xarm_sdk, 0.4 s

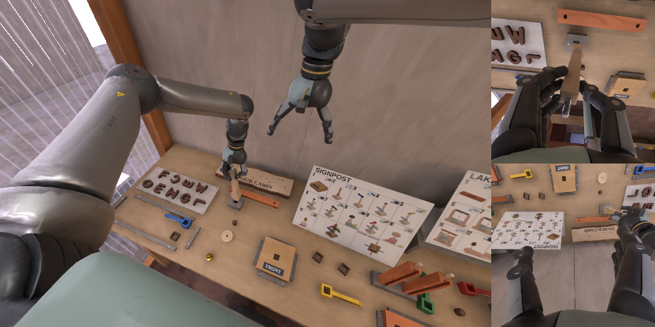R 559 48 533, 0 0 -100, 0 100 0, 126, tips 0 -75 145, 23 74 147, 0 74 147, -23 74 147. L 572 263 239, -14 5 -99, 0 -100 -5, 16, tips 0 14 144, 23 -16 146, 0 -19 147, -23 -5 143. Base. Camera 131 32 835, 64 26 -73, 37 -93 0
right.set_servo_cartesian([558.6, 48.0, 533.0, -179.9, -0.1, -180.0])
right.set_gripper_position(850)
right.move_thumb(0.0, -75.3, 145.1)
right.move_index(23.0, 73.6, 146.7)
right.move_middle(0.0, 73.6, 146.7)
right.move_ring(-23.0, 73.6, 146.7)
left.set_servo_cartesian([572.1, 263.4, 238.8, -177.3, 8.1, 0.6])
left.set_gripper_position(108)
left.move_thumb(0.0, 14.4, 143.8)
left.move_index(23.0, -16.5, 146.3)
left.move_middle(0.0, -19.3, 146.7)
left.move_ring(-23.0, -5.4, 142.6)
base.move(0.0, 0.0, 0.0)

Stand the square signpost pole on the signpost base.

right.set_servo_cartesian([557.2, 40.1, 529.2, -179.8, -0.2, -178.5])
left.set_servo_cartesian([563.6, 259.2, 241.4, -177.2, 8.2, 0.6])
left.set_gripper_position(10)
left.move_thumb(0.0, -3.2, 134.4)
left.move_index(23.0, -4.4, 142.1)
left.move_middle(0.0, -2.2, 140.6)
left.move_ring(-23.0, -5.2, 142.7)
base.move(0.1, 0.2, 0.0)
